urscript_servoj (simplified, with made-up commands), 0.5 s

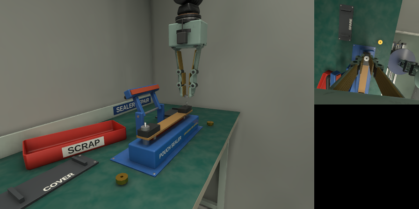R joints 17 35 120 -2 24 -105, 650 -190 156, 1 -2 -100, -100 0 -1, 20. Torso joints 166. Camera 404 424 257, 52 -82 -23, -85 -53 -3
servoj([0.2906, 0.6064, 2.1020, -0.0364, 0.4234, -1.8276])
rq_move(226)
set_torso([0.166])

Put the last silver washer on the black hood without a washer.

servoj([0.2943, 0.6243, 2.0994, -0.0003, 0.4190, -1.8638])
rq_move(254)
